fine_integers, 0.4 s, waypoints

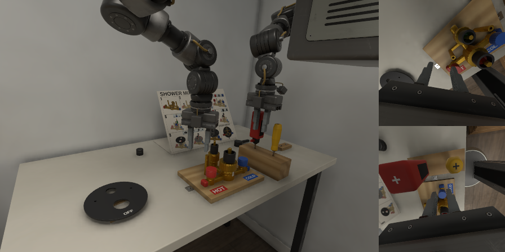R 359 -101 183, 0 0 -100, -99 -11 0, 23. L 422 123 130, 0 0 -100, -81 -59 0, 43. Base. Camera -74 506 386, 79 -54 -29, -56 -83 4
35876,-10132,18263,23372,-20970,-53,2298,42210,12288,12980,27983,-14206,42,4293,0,0,0

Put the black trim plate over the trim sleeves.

35882,-10198,18262,23383,-20964,-23,2298,39360,27022,10125,25570,-18211,-41,4694,-11,0,3
